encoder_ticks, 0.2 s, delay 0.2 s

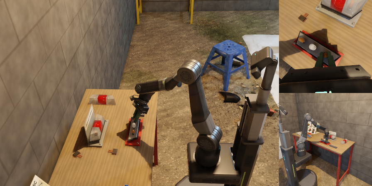R joints 27 26 91 34 53 -81, 506 -175 917, 40 29 -87, 58 -82 -1, 14. Torso joints 367. Base. Camera 310 1115 2165, 9 -78 -62, -100 -8 -6
2353,2349,3086,2434,2649,1132,14,367,0,0,2048

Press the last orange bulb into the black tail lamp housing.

2353,2350,3086,2432,2649,1134,34,367,0,0,2048
